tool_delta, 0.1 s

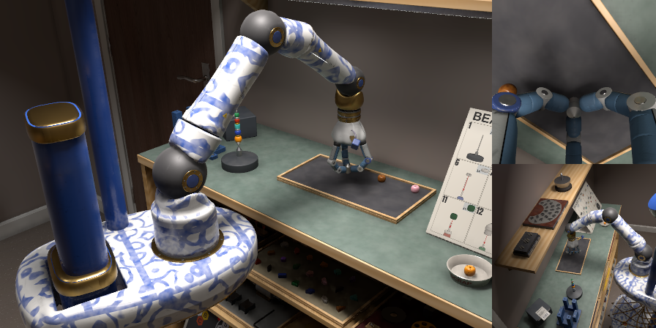R 241 648 1328, 0 100 0, -88 0 48, 14, tips 0 -15 131, 13 8 132, -13 7 132. Base. Camera 694, -2 42 91, 100 5 0

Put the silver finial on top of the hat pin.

R500526465499501489486t500503498i497498498m503499498
